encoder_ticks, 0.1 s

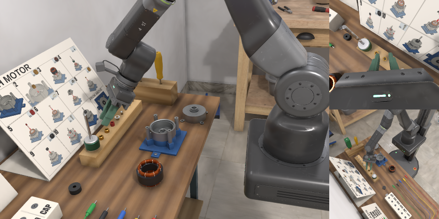R joints 7 42 93 58 28 89, 596 -7 90, 49 35 -80, 58 -82 0, 26. Torso joints 488. Camera 178 674 579, 27 -81 -52, -96 -27 -7
2124,2531,3103,2711,2367,3065,26,488

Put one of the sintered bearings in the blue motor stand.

2125,2550,3099,2736,2361,3036,26,488
